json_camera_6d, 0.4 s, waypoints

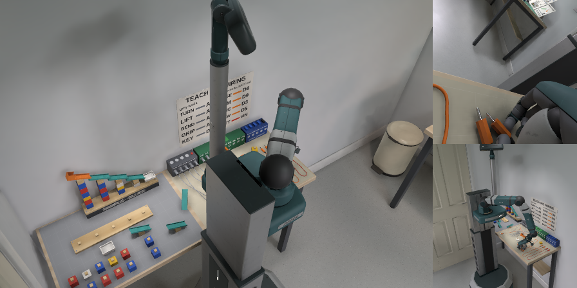R 293 194 1850, -11 69 72, -13 71 -70, 0, tips 17 36 105, 19 56 106, 6 43 68. Base. Camera 1449, 1 -70 -71
{"arm": {"position": [0.293, 0.194, 1.850], "rotation": [0.985, 0.172, -0.014, -0.133, 0.705, -0.696], "gripper": 0.000, "thumb": [0.017, 0.036, 0.105], "index": [0.019, 0.056, 0.106], "middle": [0.006, 0.043, 0.068]}, "base": [0.000, 0.000, 0.000]}

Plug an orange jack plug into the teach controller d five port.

{"arm": {"position": [0.293, 0.193, 1.849], "rotation": [0.985, 0.171, -0.013, -0.132, 0.706, -0.696], "gripper": 0.000, "thumb": [0.019, 0.049, 0.097], "index": [0.022, 0.042, 0.099], "middle": [0.006, 0.043, 0.065]}, "base": [0.000, 0.000, -0.001]}
